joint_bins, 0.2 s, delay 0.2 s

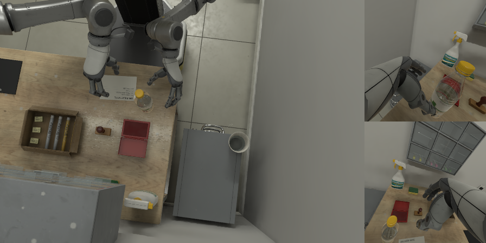R joints 103 27 -87 127 59 -100 147, 529 101 497, 19 17 -97, 92 -36 11, 64, tips 12 11 134, 26 91 136, 7 91 135, -11 43 71. L joints -11 21 -24 136 -18 -69 97, 500 236 300, 57 -48 -67, -65 -76 0, 96, tips 10 5 134, 25 -107 136, 7 -107 135, -12 -108 132. Torso joints 762. Camera 777 378 1495, -15 -3 -99, -13 99 -1

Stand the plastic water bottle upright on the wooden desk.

128 128 128 128 128 128 128 157 128 128 128 128 128 128 128 128 128 128 128 128 126 130 131 129 131 129 128 236 128 128 128 128 128 128 128 128 128 128 128 128 129
